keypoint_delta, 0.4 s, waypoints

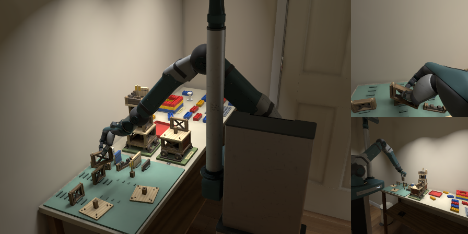R -321 761 1267, -45 85 -28, -55 -2 84, 1, tips 15 35 124, 16 57 125, 7 45 63. Base. Camera 931, -1 44 90, 100 3 0

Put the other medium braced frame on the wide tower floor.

R500501500498499502502499494t501509497i502491497m500500500 B374511393
